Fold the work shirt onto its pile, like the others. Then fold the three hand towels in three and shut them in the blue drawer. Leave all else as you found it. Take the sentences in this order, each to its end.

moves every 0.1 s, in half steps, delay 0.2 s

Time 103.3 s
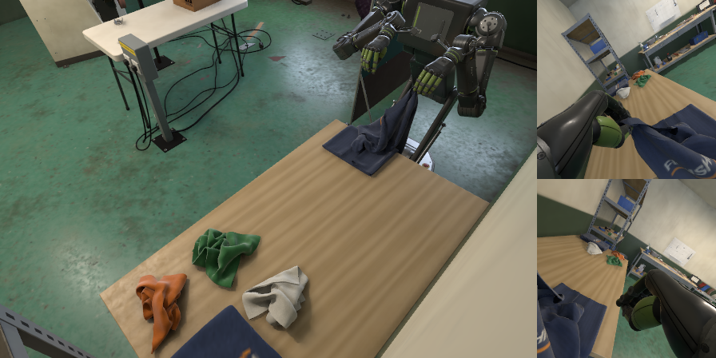C549 R598689562479589460434456439000t514547618i525550626m503548624r488551622l472553609e583705640 L633689524458589482566544561000t517452621i521441625m504445625r487449622l473447609e705724540

hold
hold
hold
R499504504496498496500t496494501i501506502m500504502r500501500l500501500
R496514507493496490500t496484503i502512503m499512503r499508501l499508501
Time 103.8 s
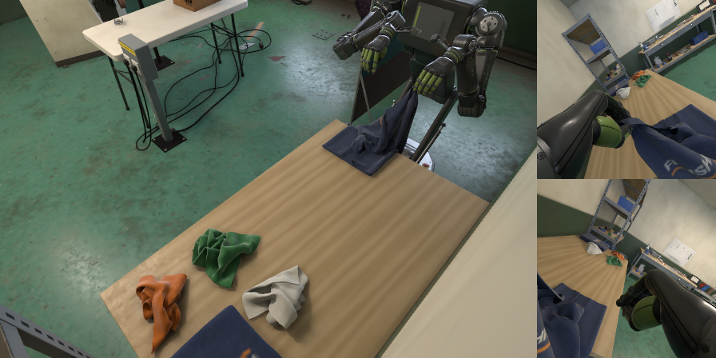C549 R598689562479589460434456439000t514547618i525550626m503548624r488551622l472553609e583705640 L633689525458589481566544561000t517452621i521441625m504445625r487449622l473447609e705724540

R492522509491492486500t496470503i502526503m498524504r500517501l498520501
R489528509488490481500t499469502i500528502m500523501r500528500l500525500
R489532506485490478500t501479501i499520500m501521500r500521499l501517500
R489536503484490476500t502490501i498511498m502511498r500512499l501510499
R489536500484488476500t502498501i498505498l501505499
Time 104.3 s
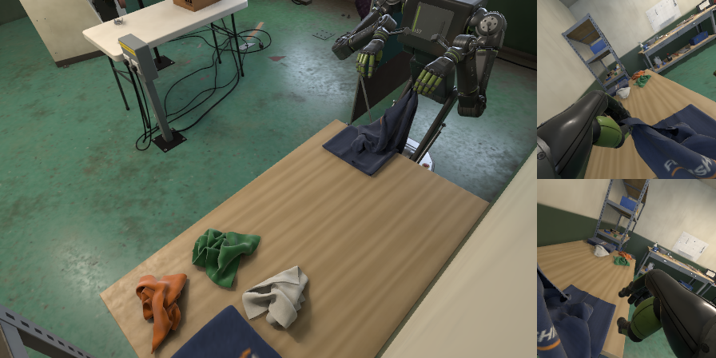C549 R597695563493587452433460438040t511517622i526574630m502572627r487573622l471575610e584710649 L633689525458589482566544561000t517452621i521441625m504445625r487449622l473447609e705724540

R490536499484488476500i498505498
R491536497484490476500t501501501i498503499
R493536496485490475500t501501501i499499499
R494536492485492472500t501501501
R498536484485492472500i499498499e518514531
